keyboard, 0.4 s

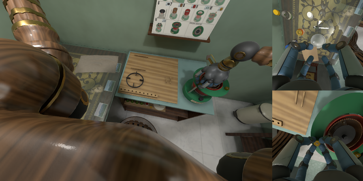R 463 566 317, 0 100 0, 81 0 -58, 20, tips 0 -22 178, 18 1 178, 1 18 178, -21 1 179. L -695 345 168, -1 100 0, 69 1 72, 50, tips 0 35 179, 35 0 178, 0 -34 179, -35 0 179. Base. Camera 1556, 0 91 42, 100 0 0

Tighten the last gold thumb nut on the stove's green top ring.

R> r1 q40 z6 thumb 0 -6 2 index 8 0 3 middle 1 9 2 ring -9 1 3
